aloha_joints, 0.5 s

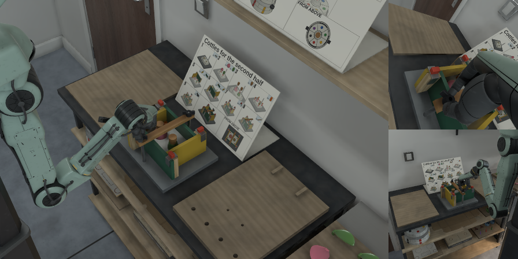R joints 22 -6 136 30 -101 -38, 444 -24 163, 3 1 -100, 87 49 3, 7, tips 20 37 148, 22 72 151, 8 54 76, -13 51 67. Torso joints 764. Camera -315 -942 1434, 51 46 -73, 67 -75 0
[0.379, -0.110, 2.375, 0.515, -1.768, -0.656, 0.06, 0.020, 0.037, 0.148, 0.022, 0.072, 0.151, 0.008, 0.054, 0.076, -0.013, 0.051, 0.067, 0.764]

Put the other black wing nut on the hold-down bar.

[0.378, -0.119, 2.364, 0.513, -1.750, -0.666, 0.09, 0.020, 0.033, 0.149, 0.022, 0.075, 0.151, 0.008, 0.054, 0.076, -0.013, 0.051, 0.067, 0.764]
